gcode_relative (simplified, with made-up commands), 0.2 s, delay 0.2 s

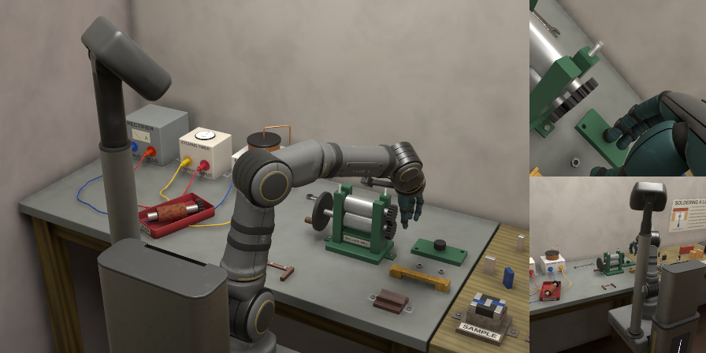R 483 -168 144, 0 -1 -100, 100 2 0, 29, tips 13 19 104, 17 60 105, 3 61 105. Base. Camera -874 -621 961, 76 46 -45, 51 -86 -1

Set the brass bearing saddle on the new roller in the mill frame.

G91 G1 X-2.9 Y-8.0 Z-28.4 A0.2 B-0.2 C0.0 S30.3
M100 (thumb) -0.1 -6.5 1.2
M100 (index) 0.0 5.0 0.6
M100 (middle) 0.0 1.5 0.7
